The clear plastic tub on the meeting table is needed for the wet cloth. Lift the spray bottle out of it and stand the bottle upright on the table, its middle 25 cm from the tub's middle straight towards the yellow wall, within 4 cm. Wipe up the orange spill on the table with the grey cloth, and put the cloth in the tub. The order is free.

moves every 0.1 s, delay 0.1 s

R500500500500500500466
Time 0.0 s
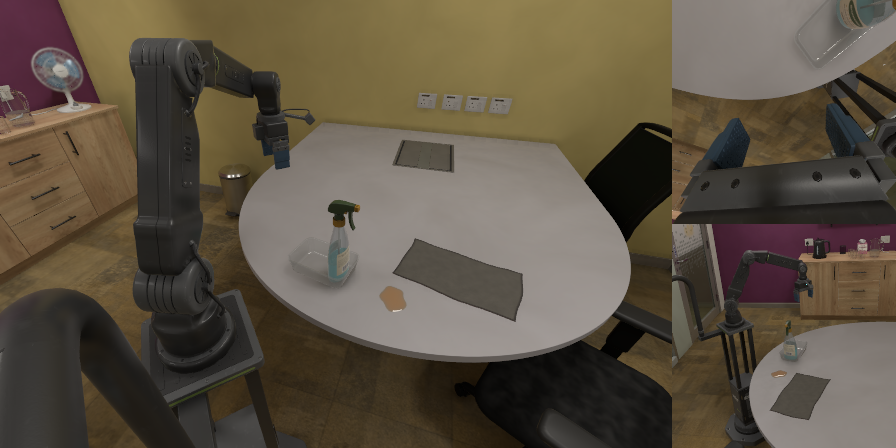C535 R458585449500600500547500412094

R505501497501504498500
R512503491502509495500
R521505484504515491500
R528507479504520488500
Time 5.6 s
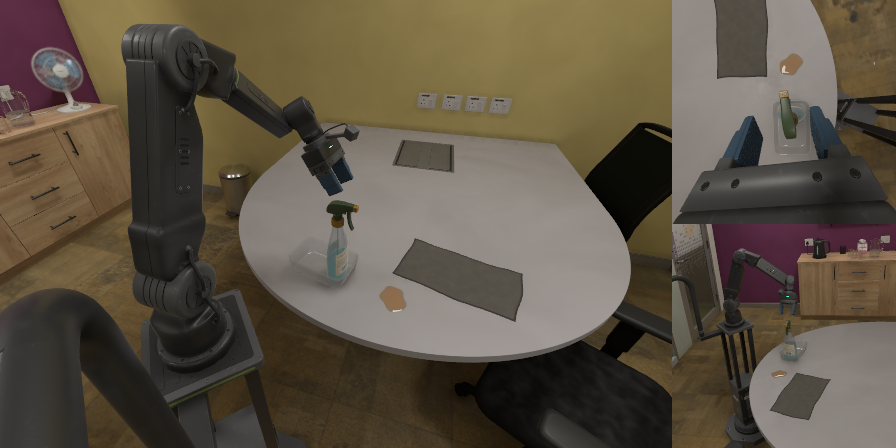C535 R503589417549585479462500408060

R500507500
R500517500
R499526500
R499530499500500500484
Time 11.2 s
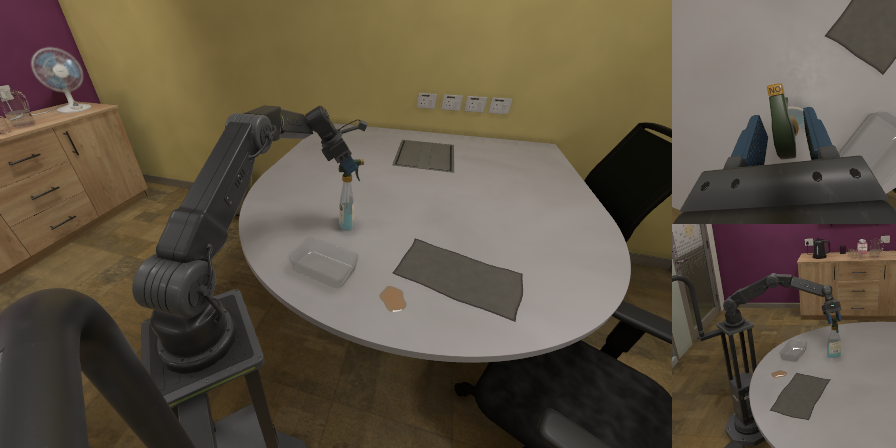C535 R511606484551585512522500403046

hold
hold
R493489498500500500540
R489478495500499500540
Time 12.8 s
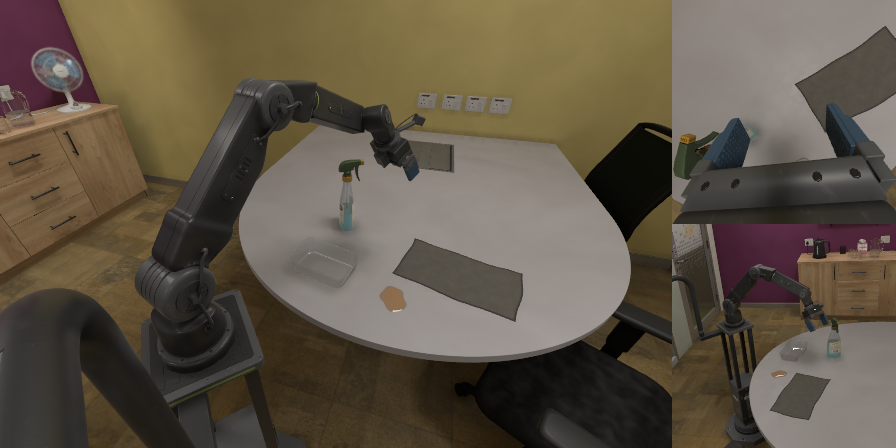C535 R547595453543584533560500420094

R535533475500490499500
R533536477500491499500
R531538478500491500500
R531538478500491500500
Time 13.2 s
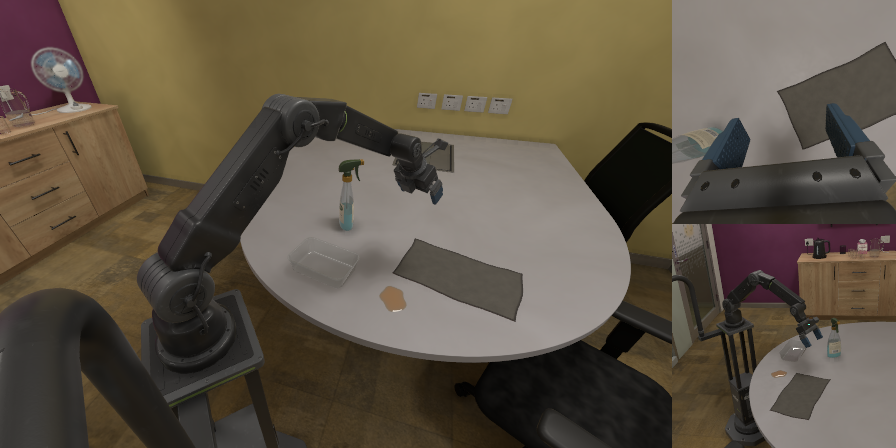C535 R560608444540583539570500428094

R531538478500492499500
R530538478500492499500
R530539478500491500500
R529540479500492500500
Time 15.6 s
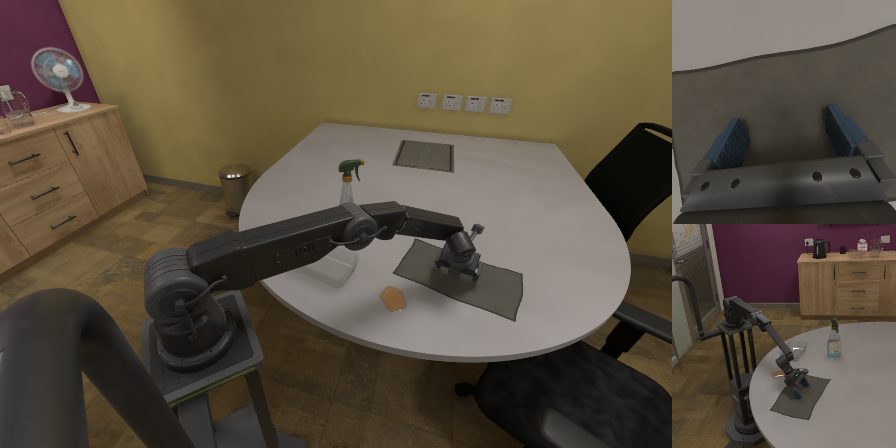C535 R591661422530583548585500448094

R499505500500500500490
hold
R499505500499500501490
R499504499499500501490
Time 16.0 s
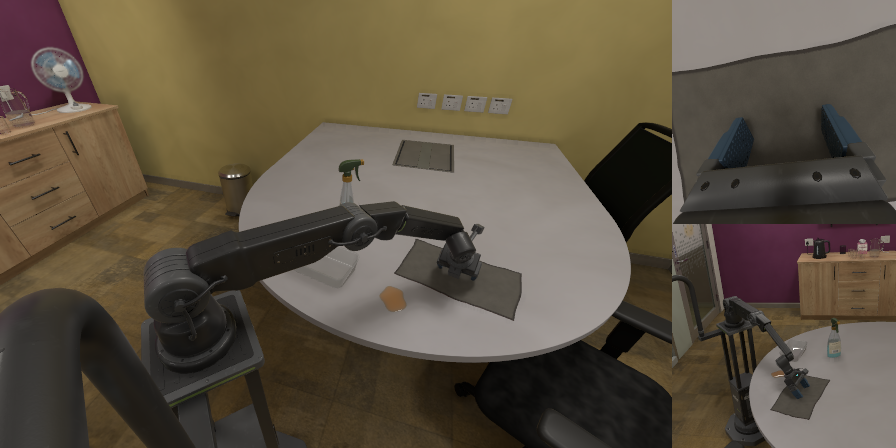C535 R591661423530582548585500448084

R499504499500500500490
R499505500500500500490
R499505500500500500490
R498505500500500501490
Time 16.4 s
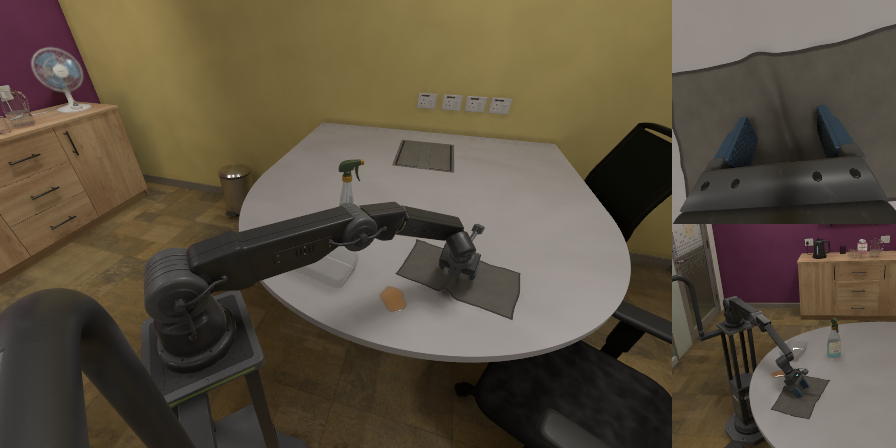C535 R591661423530583548585500448071

R498505499500500501490
R499504499499500500490
R499505499499500500490
R498505500500499501490
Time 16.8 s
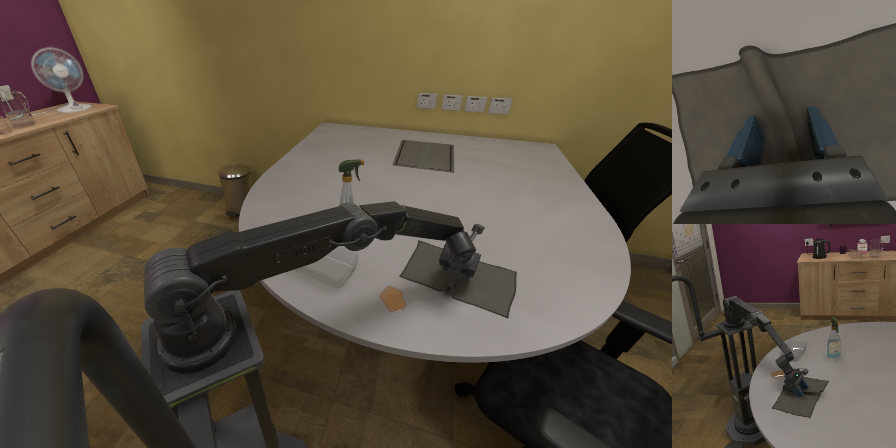C535 R591661422530583548585499448051

R499505499500500501490
R499505499499500501490
R498505500499500500490
R498505500500500500490
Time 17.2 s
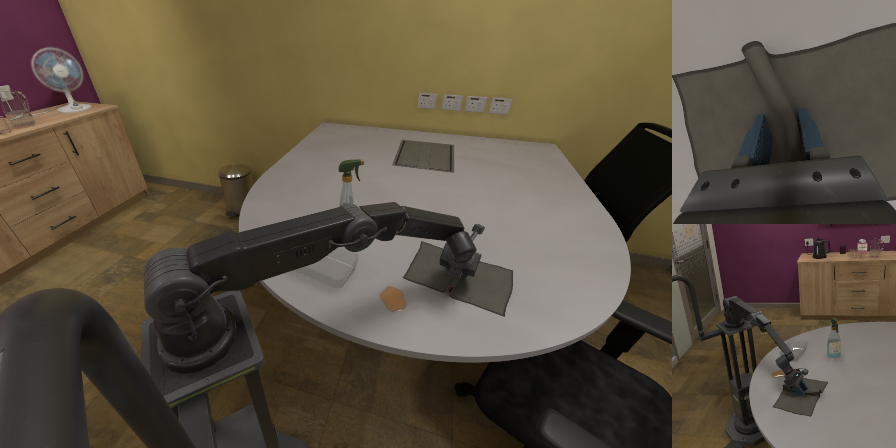C535 R591661422530583548585500448031

R498505500500500501490
R499505499500500501490
R498505499500500501490
R498505500500500501492
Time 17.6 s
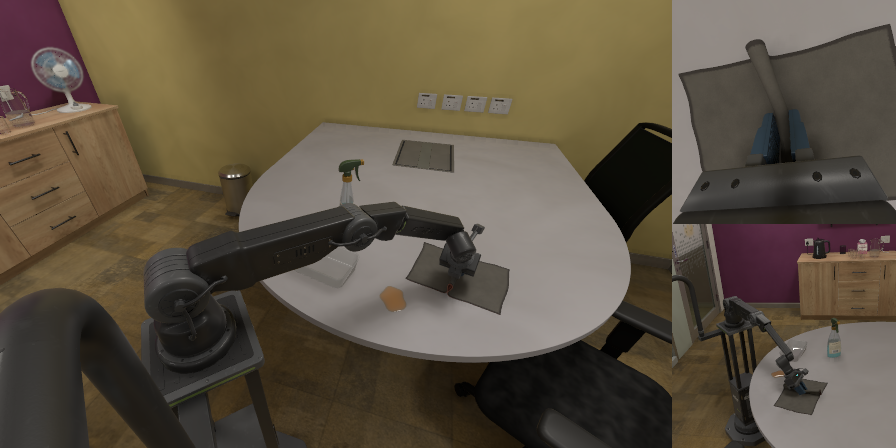C535 R591661422530582548585500448012

R498505500499500501494
hold
hold
hold
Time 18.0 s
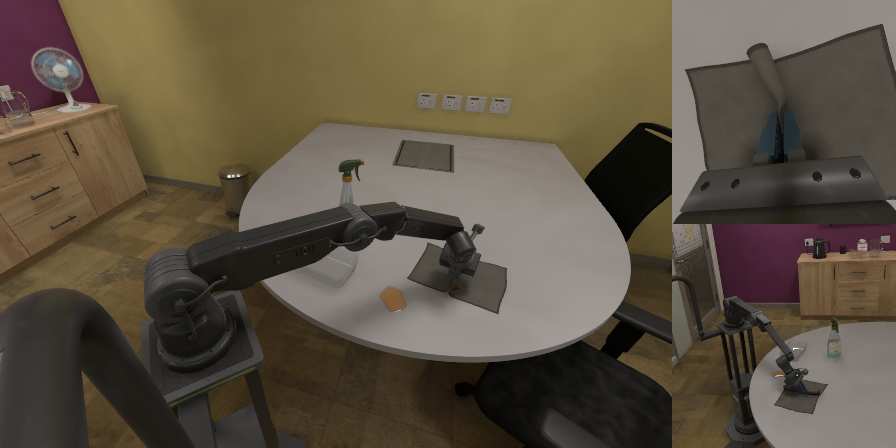C535 R591661422530583548585500448005

hold
R498505500500500500490
hold
hold
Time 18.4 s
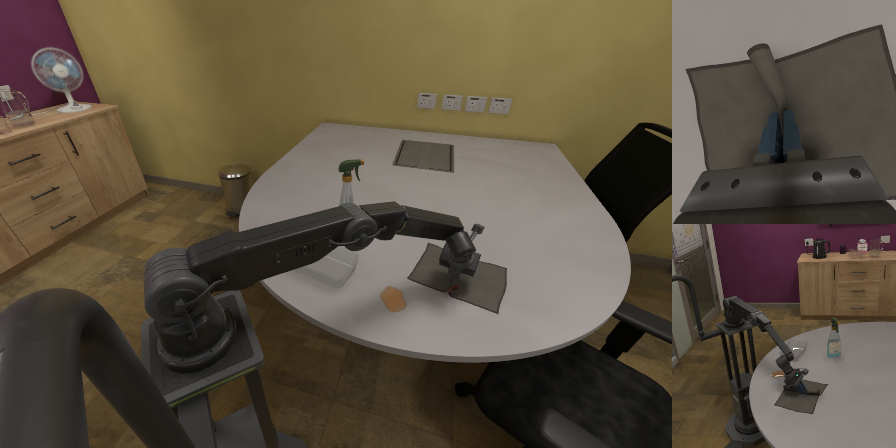C535 R591661422530582548585499448005

hold
hold
R498491499498498502500
R495480497497496504500
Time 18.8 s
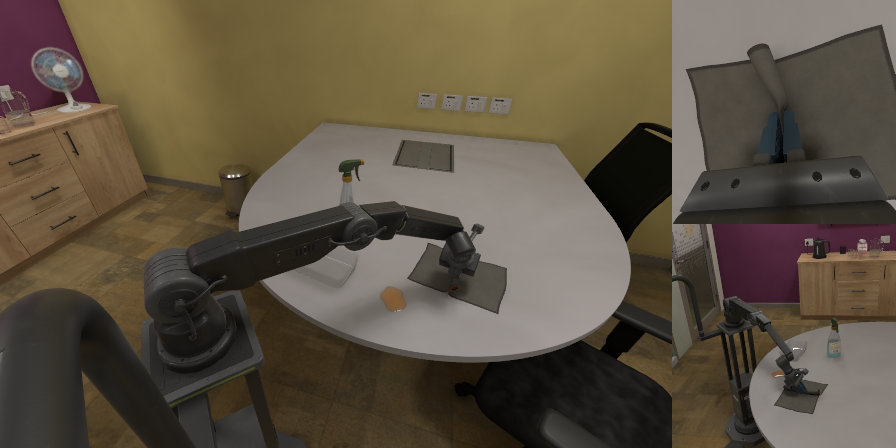C535 R591661422530582548585499448005

R495464496496495504500
R493456494494494503500
R491450493492492503500
R487452490490491505500
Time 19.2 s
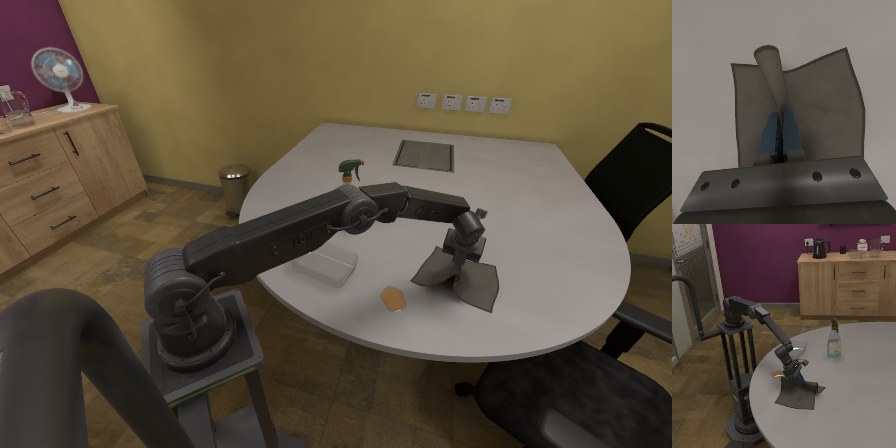C535 R588645420522587544589500455005

R479461481487488506500
R471473473483485506500
R465492468482483506500
R461509468482483505500
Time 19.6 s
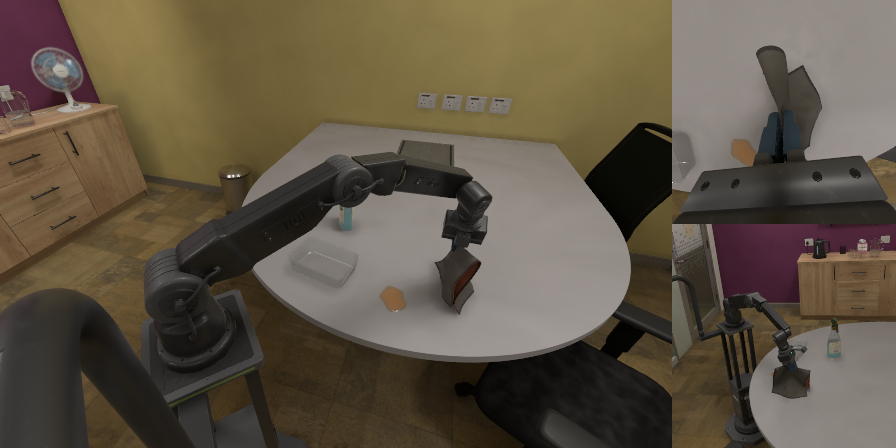C535 R579631412509596528596500471005

R461524471484485504500
R462531477487488503500
R464537484490491502500
R467540489493494501500
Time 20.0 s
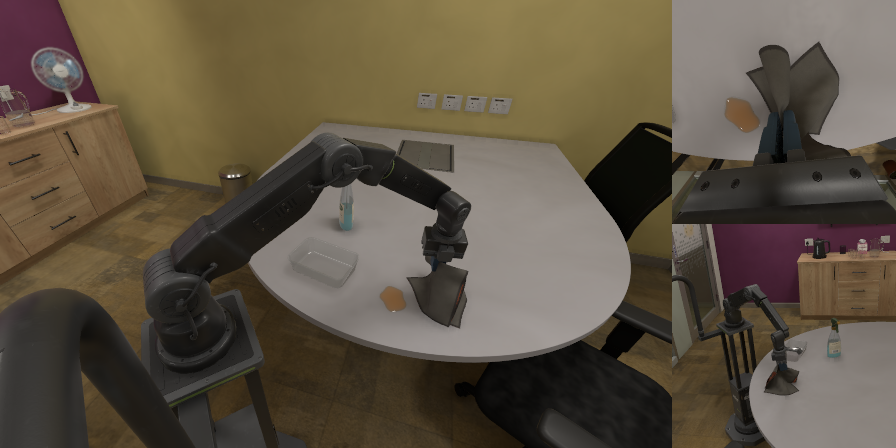C535 R563641400500600509599501490005

R470541492495495500500
R472539494496496500500
R478531495497497500500
R484523497498498500500
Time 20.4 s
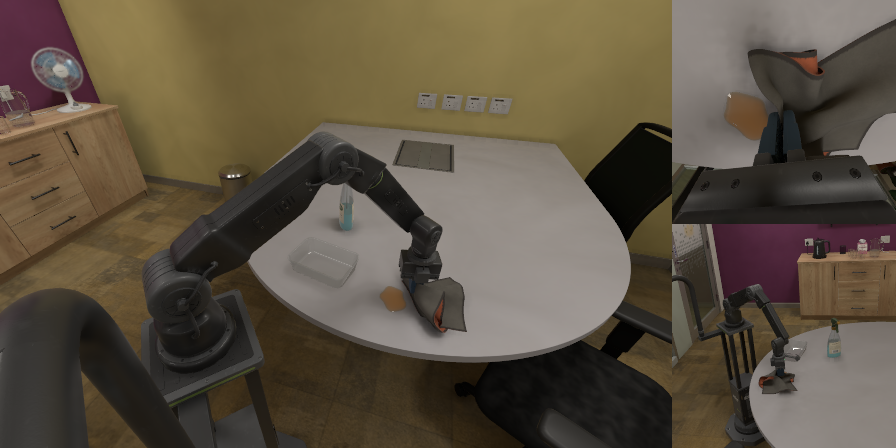C535 R552656397499600502600501496005

R491512499
hold
hold
R500501499
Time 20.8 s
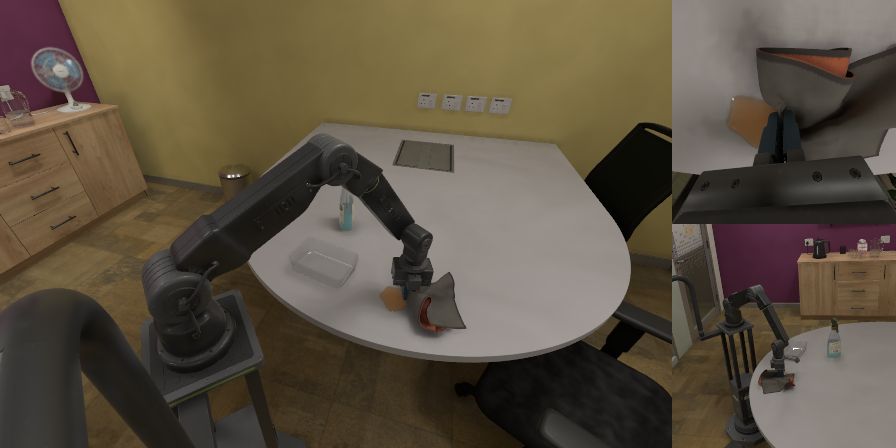C535 R548662397500600500600500497005

hold
hold
hold
R499501499
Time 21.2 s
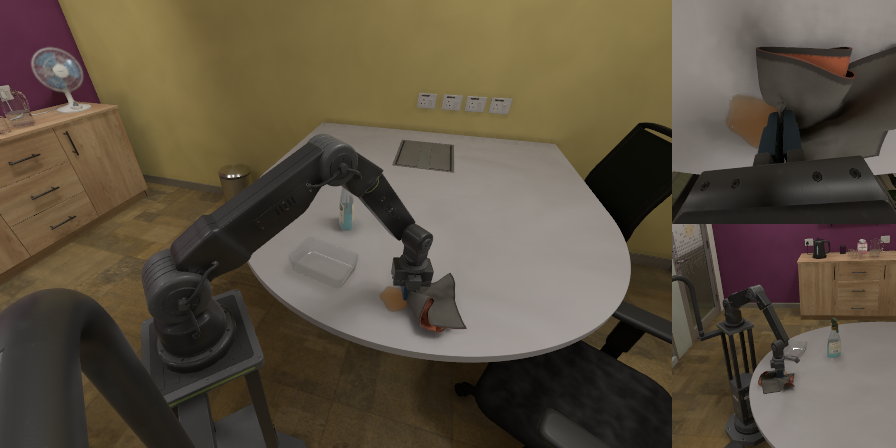C535 R548662397499600500600501497005

R495502493
R491503488
R486503490
R483503498
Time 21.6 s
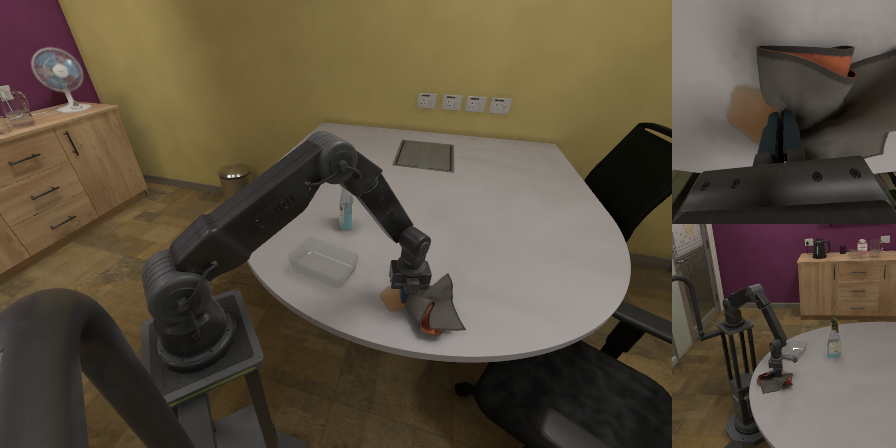C535 R546662394500600500600500497005

R484503513
R487502525
R488502529
R488502522
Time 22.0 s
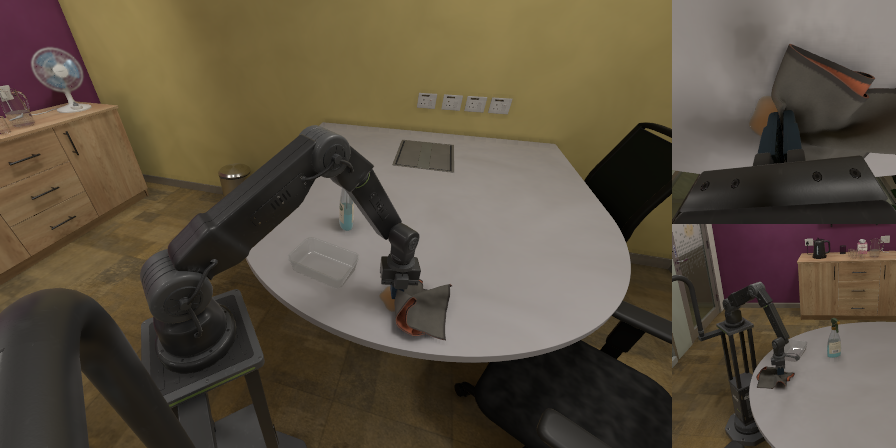C535 R540662400500600500600500497005

R489502501
R489502480
R489502468
R488502469
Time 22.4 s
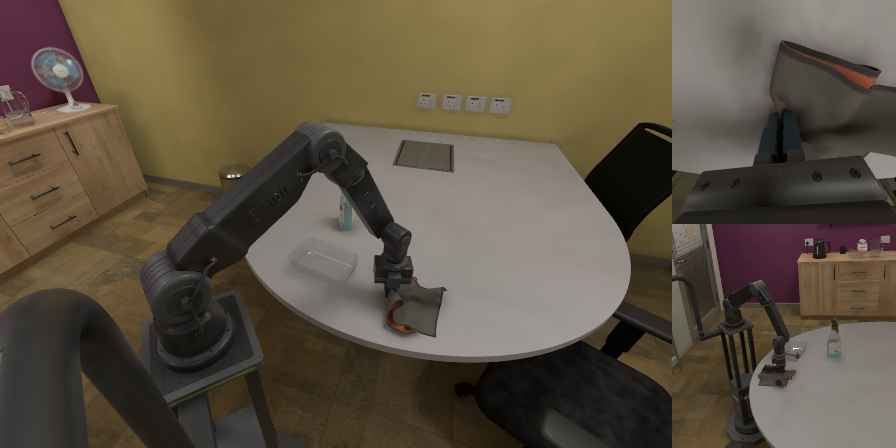C535 R536662398500600500600500497005

R487502483499500500500
R486502500
R487502518
R487502527
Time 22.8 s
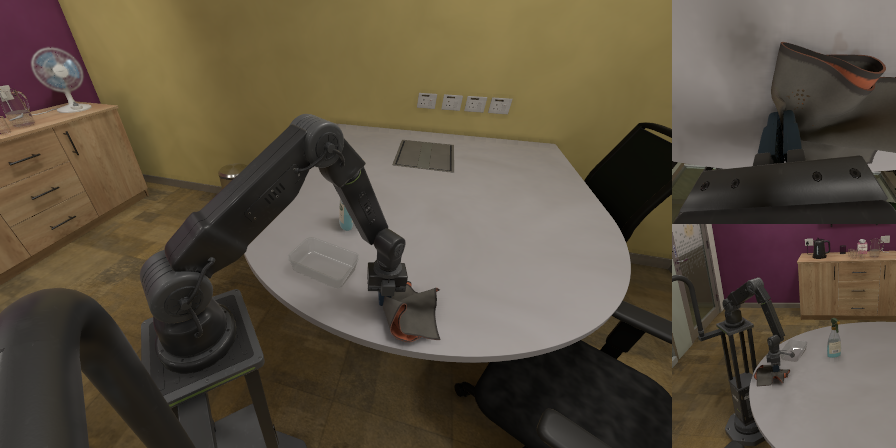C535 R531662393500600500600500497005

R485502528
R482502521
R478502505
R475502491
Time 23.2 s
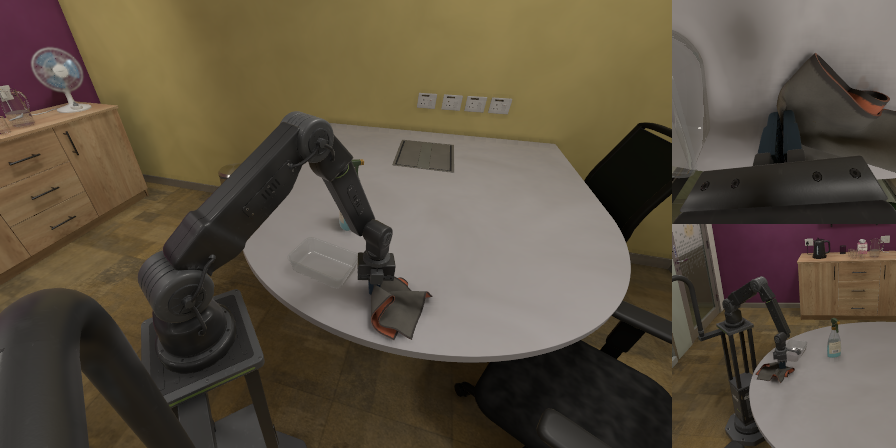C535 R525662403500600500600500497005

R478502486
R484502488
R491502493
hold
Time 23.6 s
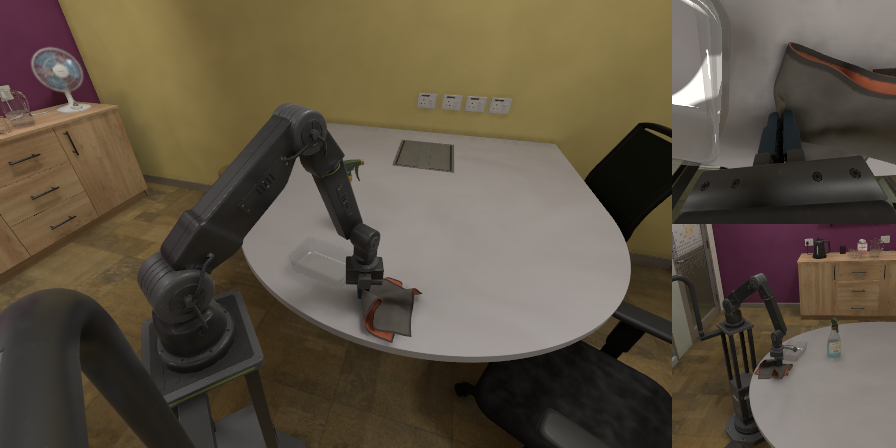C535 R517662398500600500600500497005

hold
hold
hold
hold
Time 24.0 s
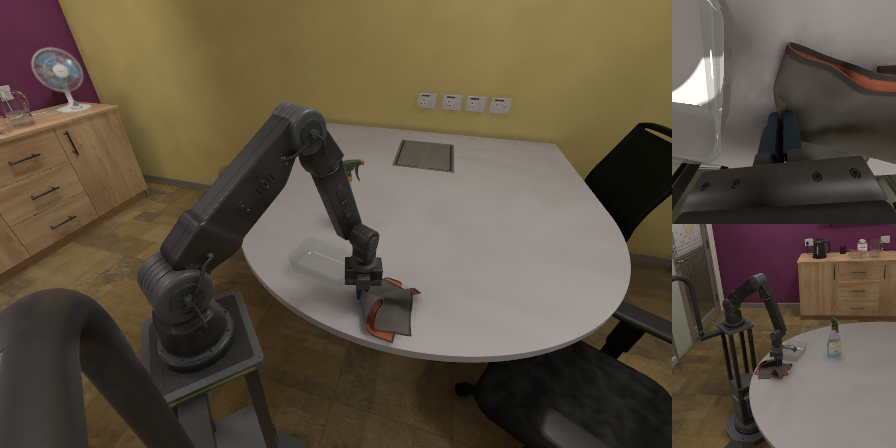C535 R517662398500600500600500497005

hold
hold
R497488502500495501500
R494475504500490501500
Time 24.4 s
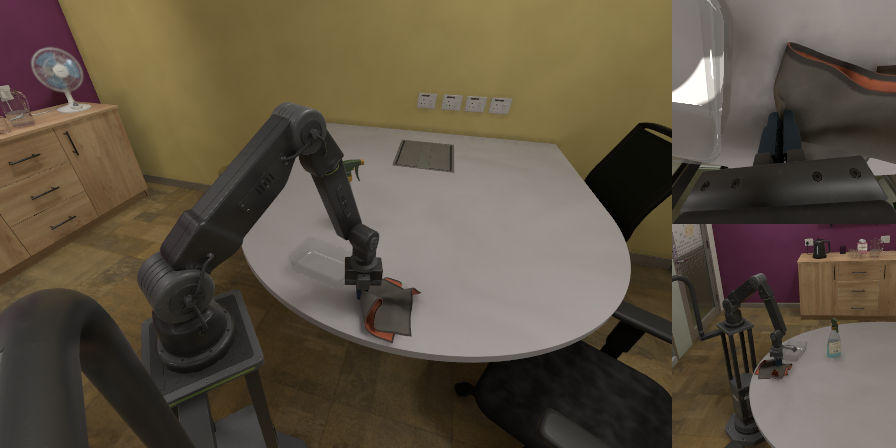C535 R517662398500600500600500498005

R493460508500485500500
R491452509500482500500
R490446511500480500500
R488447513500479501500
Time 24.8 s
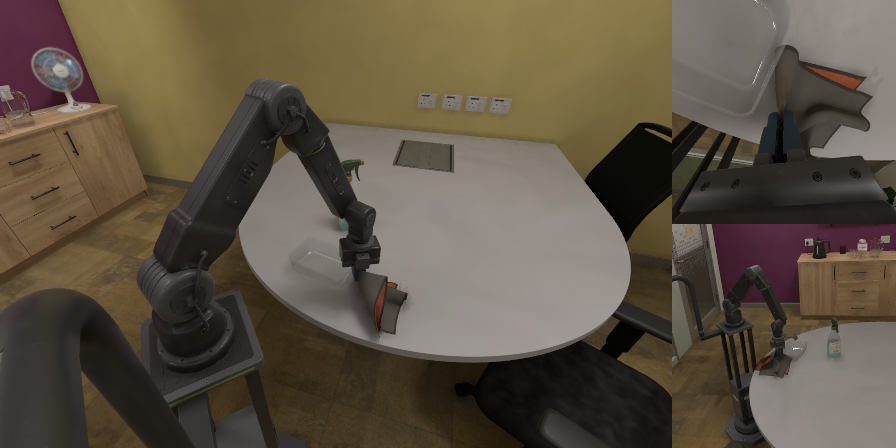C535 R513645401500600500598500520004

R485449517499476501500
R481452520500474500500
R476457525500473500500
R472464530500472501500
